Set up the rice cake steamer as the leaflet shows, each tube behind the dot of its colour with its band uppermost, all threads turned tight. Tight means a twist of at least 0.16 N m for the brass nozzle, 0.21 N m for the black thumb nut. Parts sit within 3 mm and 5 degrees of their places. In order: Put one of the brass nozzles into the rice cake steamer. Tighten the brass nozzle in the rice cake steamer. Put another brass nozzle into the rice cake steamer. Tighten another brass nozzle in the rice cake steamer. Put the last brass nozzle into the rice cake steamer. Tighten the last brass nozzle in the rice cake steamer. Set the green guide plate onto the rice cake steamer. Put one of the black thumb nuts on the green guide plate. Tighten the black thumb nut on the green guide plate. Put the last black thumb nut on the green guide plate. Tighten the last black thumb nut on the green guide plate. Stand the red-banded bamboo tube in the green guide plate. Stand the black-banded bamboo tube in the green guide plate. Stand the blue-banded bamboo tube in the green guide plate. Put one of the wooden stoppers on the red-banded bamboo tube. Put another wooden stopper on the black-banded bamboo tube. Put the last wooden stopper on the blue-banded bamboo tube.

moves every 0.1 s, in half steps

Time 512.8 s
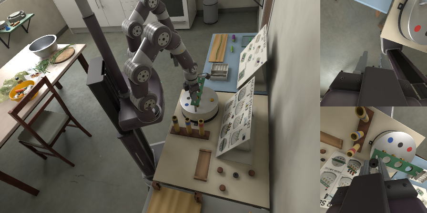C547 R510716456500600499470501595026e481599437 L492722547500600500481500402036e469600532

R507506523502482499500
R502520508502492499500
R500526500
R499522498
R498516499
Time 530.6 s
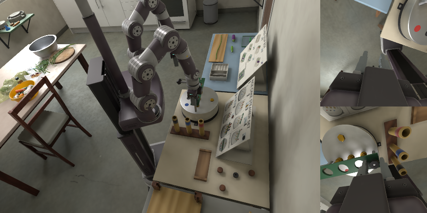C547 R512729458500600500473500404036e489608443 L492722547500600500481500402036e469600532

R499498498500380500500
R498498499500382500500
R497500497500382500500
R497500497500380500500
R498498499500380500500
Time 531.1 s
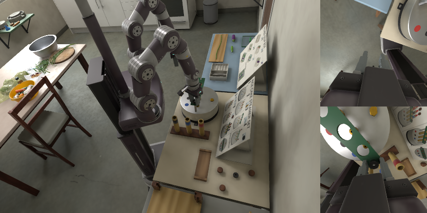C547 R511729458500600500576500435036e489608443 L492722547500600500481500402036e469600532

R499498498500382500500
R499498498500382500500
R498500499500382500500
R498500499500380500500
R499498498500380500500
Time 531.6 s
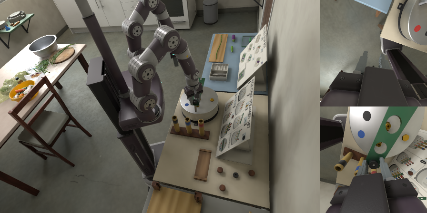C547 R511729458500600500592500540036e489608443 L492722547500600500481500402036e469600532

R499498498500382500500
R498498499500382500500
R498498499500382500500
R498498499500382500500
R499500498500380500500
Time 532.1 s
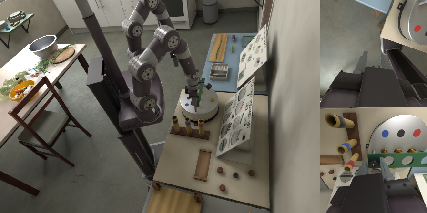C547 R511729458500600500504500600036e489608443 L492722547500600500481500402036e469600532

R499500498500388500500
R499498498500430500500
hold
hold
hold
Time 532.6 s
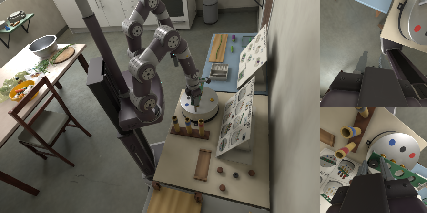C547 R512729458500600499463501593036e490608443 L492722547500600500481500402036e469600532

R498500499502550499464
R498500499502600499500
R498498499500618500500
R498498501500620500500
R498498501499620498500
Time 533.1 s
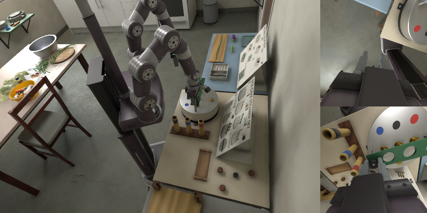C547 R511729458500600500552500585026e490608443 L492722547500600500481500402036e469600532

R498498501499620498500
R498498501500618500500
R498498501502618499500
R498498501500618500500
R500498500500620500500
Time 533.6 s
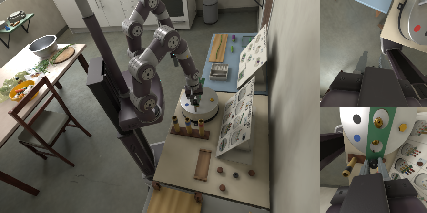C547 R511729458500600500600500491026e490608443 L492722547500600500481500402036e469600532

R500498500499620498500
R500498500499618498500
R500498500501618498500
R500498500501620498500
R500498500499620498500
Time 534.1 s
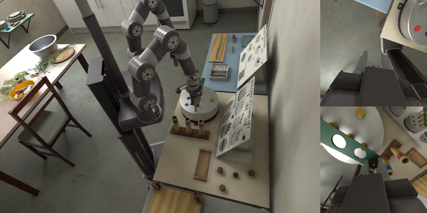C547 R511729458500600500534500406026e489608443 L492722547500600500481500402036e469600532

R500498500500618500500
R500498500500618500500
R500498500499620498500
R500498500499620498500
R500498500500618500500
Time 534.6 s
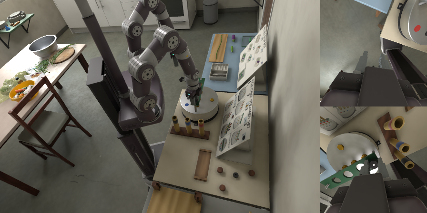C547 R511729458500600500430500428026e489608443 L492722547500600500481500402036e469600532

R500498500500618500500
R499498498499620498500
R499498498499620498500
R499498498499618498500
R499498498499618498500
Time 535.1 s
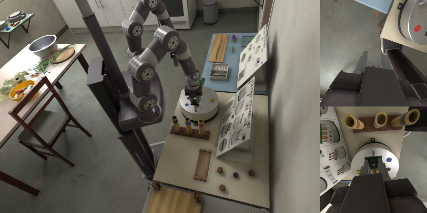C547 R511729458499600500405500532026e489608443 L492722547500600500481500402036e469600532

R499498498499604498510
R499498498499522498500
R499498498499434498500
R498500499500392500500
R498500499500386500500
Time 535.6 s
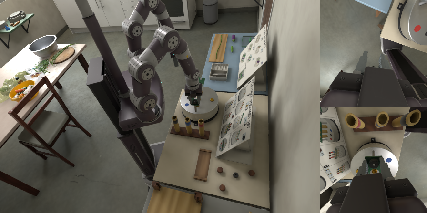C547 R511729458500600500400500507036e489608443 L492722547500600500481500402036e469600532

R498500499500386500500
R499498498500386500500
R499498498501386502500
R498498499501386502500
R498498499500386500500
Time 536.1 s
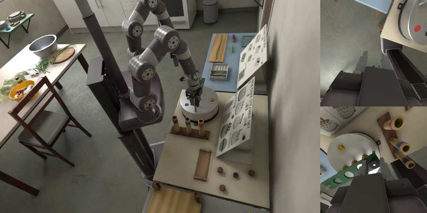C547 R511729458500600500446500416036e490608443 L492722547500600500481500402036e469600532

R497498497500386500500
R497500497500386500500
R499500498500388500500
R499498498501386502500
R498498499501386502500
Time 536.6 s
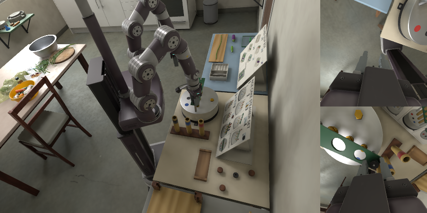C547 R512729458500600500548500413036e490608443 L492722547500600500481500402036e469600532

R498500499500388500500
R498500499500388500500
R498498499500386500500
R499498498500386500500
R499498498500386500500
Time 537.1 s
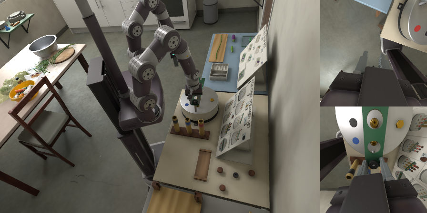C547 R511729458500600500600500500036e490608443 L492722547500600500481500402036e469600532

R499498498500402500464
R497500497500484500500
R500500500499572498500
R499500498499612498500
R499500498501620498500
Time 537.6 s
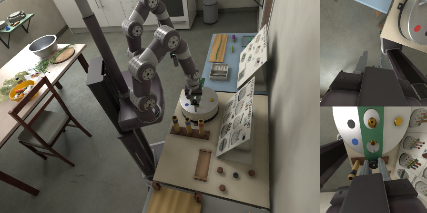C547 R511729458500600499596500471026e490608443 L492722547500600500481500402036e469600532

R499500498501620498500
R499500498500620500500
R499500498500618500500
R499500498499618498500
R500500500499620498500
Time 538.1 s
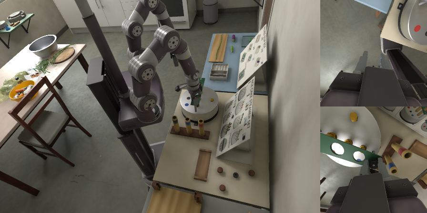C547 R511729458500600500515500401026e490608443 L492722547500600500481500402036e469600532

R500500500499620498500
R500500500499618498500
R500500500499618498500
R500500500500620500500
R500500500500620500500
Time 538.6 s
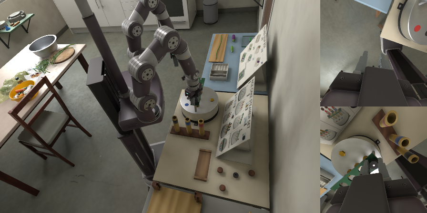C547 R511730458500600500417500444026e490608443 L492722547500600500481500402036e469601532

R500500500499618498500
R500500500499610498500
R500500500500570500500
hold
hold
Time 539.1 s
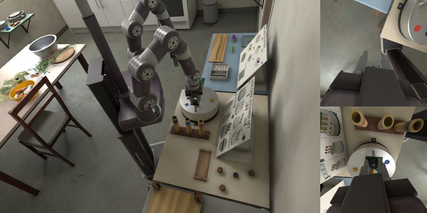C547 R511730458500600500400500504026e490608443 L492722547500600500481500402036e469600532

hold
R500500500499534498500
R500500500499568498500
R499500498500580500500
R499500498502576499500
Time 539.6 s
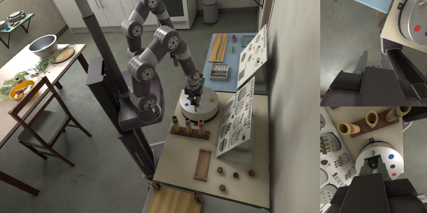C547 R511730458500600500412500548026e489608443 L492722547500600500481500402036e469600532

R499500498500548500500
R499500498500518500500
hold
hold
R499498498500502500513
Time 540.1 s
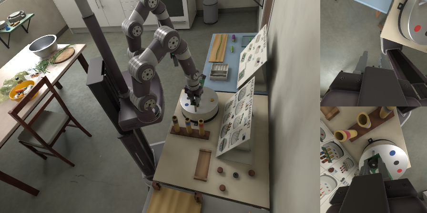C547 R511730458500600500420500559026e490608443 L492722547500600500481500402036e469600532

hold
hold
hold
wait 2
R498494499
R498488499
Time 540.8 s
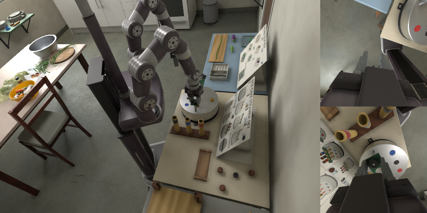C547 R512729458500600500420500560039e489608443 L492722547500600500481500402036e469600532

R497478497499498498500
R496468493499494498500
R494466479500482500500
R490474457501464502500
R494490431500446500506
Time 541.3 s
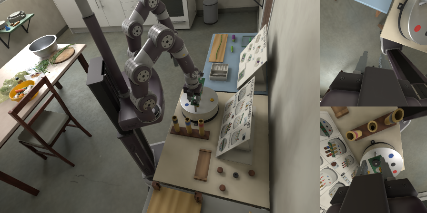C547 R510722452500600500410500543042e485603437 L492722547500600500481500402036e469601532

R504506405500432500500
R511520388500428500500
R520530382498430501500
R523536379498430499500
R525538378498430499500
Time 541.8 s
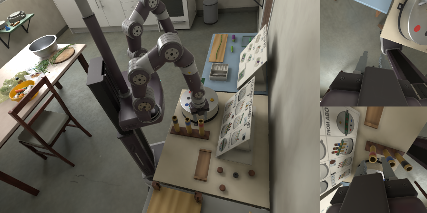C547 R515729422500600501402500478045e492605421 L492722547500600500481500402036e469600532

R525538378498432499500
R525538378498432499500
R525538378496430499500
R527538380496432499500
R530540383498434499500
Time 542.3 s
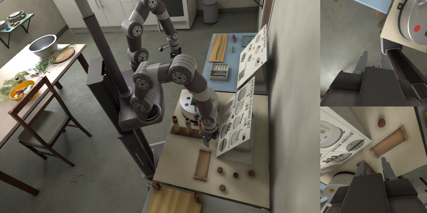C547 R524739390500600501435501424045e501616399 L492722547500600500481500402036e469600532

R535542384498436499500
R542546388496438499500
R552550393496440499500
R561550409498442499500
R568548432498448499500
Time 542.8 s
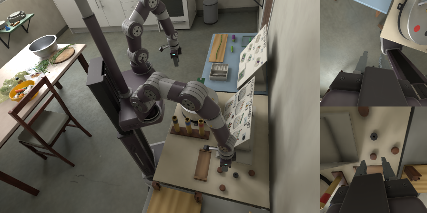C547 R538752362500600502485502401045e507633381 L492722547500600500481500402036e469600532

R566542456498458499500
R553534476497470497500
R535530490497482497500
R518530497498490499500
R506526500
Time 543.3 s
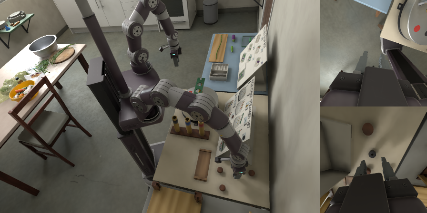C547 R548762358500600501506501400045e513647378 L492722547500600500481500402036e469600532

R501518502
R499510502
R498502501
R498498501
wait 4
R499498502
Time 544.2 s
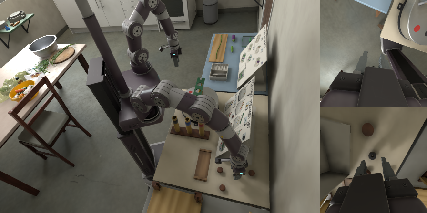C547 R549764358500600500506500400045e514650378 L492722547500600500481500402036e469600532

hold
hold
hold
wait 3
R499508502
R501520504
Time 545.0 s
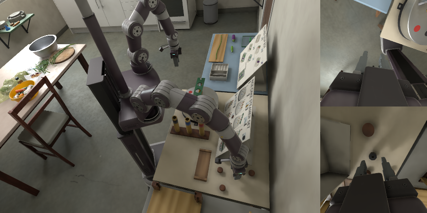C547 R549765358500600500506500400045e514650378 L492722547500600500481500402036e469600532

R504534505
R505540503498498499500
R502534501
R501522502
R499510502500500500500
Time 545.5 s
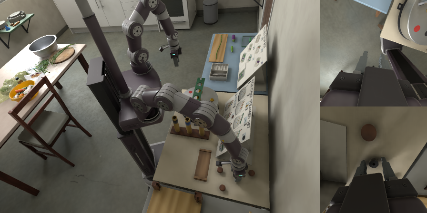C547 R550774358500600499507499400045e516659378 L492722547500600500481500402036e469600532

hold
hold
R498498501500500500460
R498498501500500500460
R498498501500500500472
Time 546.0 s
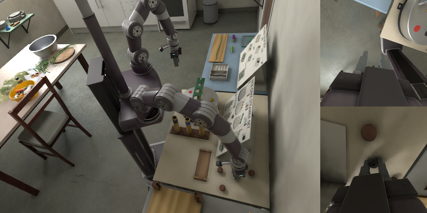C547 R550774359500600500507500400026e516660378 L492722547500600500481500402036e469600532

hold
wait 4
R498490501
R496480501500498500500
R486470502500490500500
R474462503500480500500
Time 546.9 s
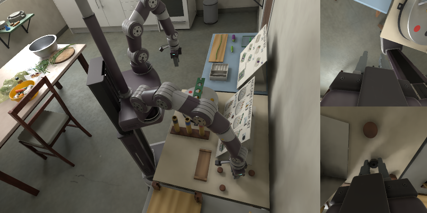C547 R549771359500600499510499400026e515656378 L492722547500600500481500402036e469600532

R456452513500464500500
R443442525500448500500
R437432550501432502500
R438428574501422502500
R448430594502422501500
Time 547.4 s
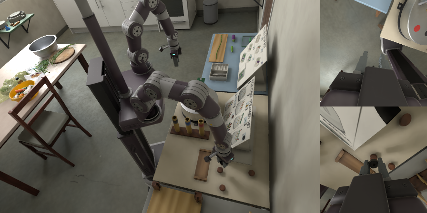C547 R533753371501600499564498423026e509635384 L492722547500600500481500402036e469600532

R463434609503424503500
R474440616501426504500
R480446618501426502500
R485452621502428501500
R490454622502428501500
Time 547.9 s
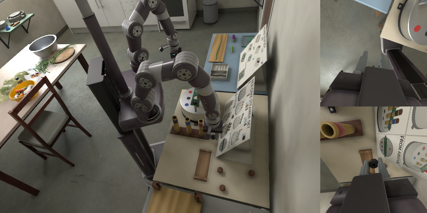C547 R528738403501600499598499482026e504617405 L492722547500600500481500402036e469601532

R495456624502424501500
R497460626502420501500
R499464625502418501500
R502466627502416501500
R504470628502414501500
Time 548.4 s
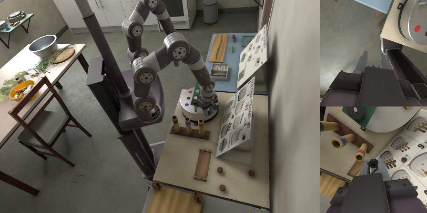C547 R527728436501600498584500554026e498609427 L492722547500600500481500402036e469600532

R505474630504412501500
R501476631504412501500
R498476630502414501500
R498476630502416501500
R496476630502418501500
